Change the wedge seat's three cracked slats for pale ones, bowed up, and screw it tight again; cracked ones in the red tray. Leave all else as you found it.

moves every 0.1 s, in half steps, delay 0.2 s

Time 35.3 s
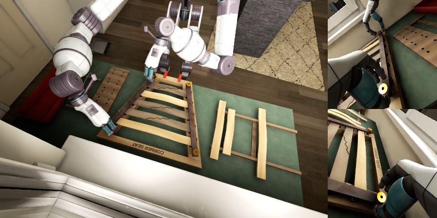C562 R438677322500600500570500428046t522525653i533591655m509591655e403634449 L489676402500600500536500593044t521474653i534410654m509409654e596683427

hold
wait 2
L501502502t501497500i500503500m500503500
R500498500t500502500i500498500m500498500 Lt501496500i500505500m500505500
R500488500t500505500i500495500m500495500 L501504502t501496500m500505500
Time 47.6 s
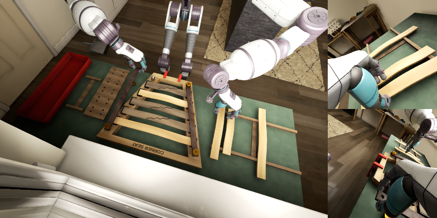C562 R464676414502600505596500471020t521537653i534577654m508578654e372630506 L582683343500600500405500531041t521473654i534411654m509411654e654602403

R393508511499466502500
R398512506499470502500
R412518502498474501500
R427524500495478503500
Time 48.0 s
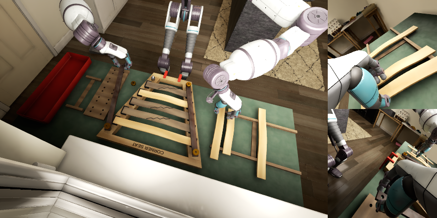C562 R442677417501600504600499495020t521537653i534577654m508578654e369623513 L582683343500600500405500531041t521473654i534411654m509411654e654602403

R448528500493484502500
R465532498491488502500t502521494i498489497m500490496
R484532499492494500500t501507498i499496499m500497499
R494526500492498500500t500499500i500501500m500501500
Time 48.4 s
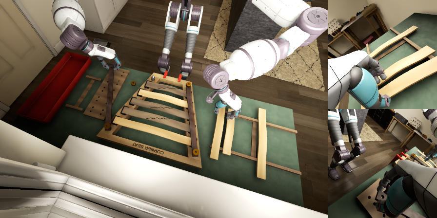C562 R427681417500600500599500510020t521537653i534577654m508578654e369622516 L582683343500600500405500531041t521473654i534411654m509411654e654602403

R499514502
Ri500501500m500501500
R500500500t500500499i500501500m500501500
R500496500t500498500i500503500m500503500
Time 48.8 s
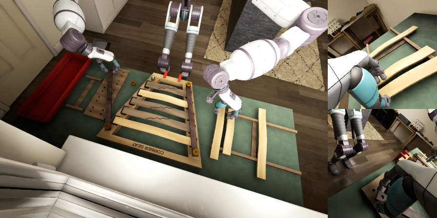C562 R425687417501600495599500513024t521534653i534578655m508579654e368622518 L582683343500600500405500531041t521473654i534411654m509411654e654602403

R500474500t500494500i500508500m500507500
R502446499t500497501i500503500m500503500
R511420491500508500500t500496501i500505500m500504500e493472496
R521414483500516500500t500497500i500504500m500504500
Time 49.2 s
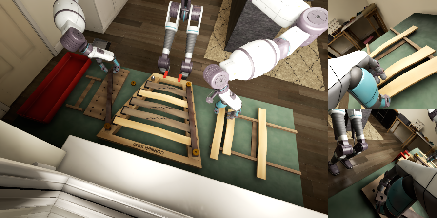C562 R425685417501600495599500513029t521533653i534582655m508582654e368622518 L582683343500600500405500531041t521473654i534411654m509411654e654602403

R534434470500526500500i500504500
R547466461501532498500
R553488455501538498500
R553496455501538498500
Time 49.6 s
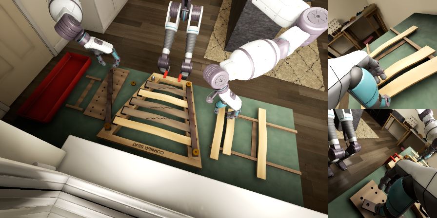C562 R429669414500600495600501503039t521528653i534588655m509588655e367617516 L582683343500600500405500531041t521473654i534411654m509411654e654602403

R552500457501538498500
R552500457499538498500
R552500457499538498500
R552500457499538498500e508512471
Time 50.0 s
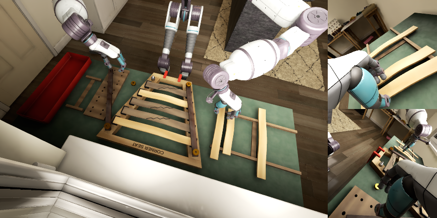C562 R439668405499600497597500476040t521528653i534588655m509588655e369621511 L582683343500600500405500531041t521473654i534411654m509411654e654602403

R552500457499538498500
R552500457498538499500
R552500457498538499500
R553500455498538499500
